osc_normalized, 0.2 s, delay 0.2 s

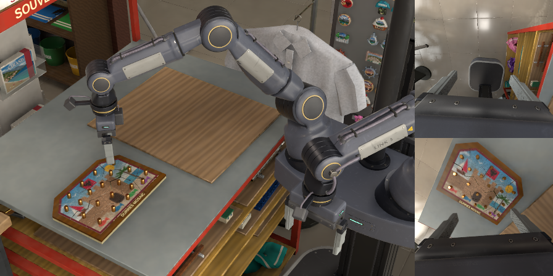R 455 -556 187, 0 0 -100, -70 -72 0, 110. L 441 66 236, 0 0 -100, 0 -100 0, 110. Base. Camera 1308 476 1281, -60 -49 -63, -62 78 -1

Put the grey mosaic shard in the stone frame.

done
